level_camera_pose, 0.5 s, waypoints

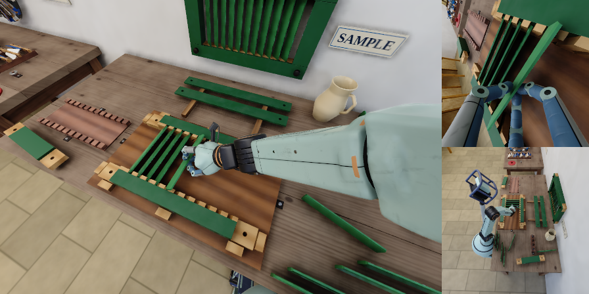R -104 468 262, -69 66 30, 60 75 -27, 4, tips 0 -12 146, 7 6 144, -6 6 143. Base. Head 23 56. Camera 518, 0 83 56, 100 0 0
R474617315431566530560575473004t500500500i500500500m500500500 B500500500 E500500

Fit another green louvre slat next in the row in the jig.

R469622317431566530560575473000t500512493i492492494m509492493
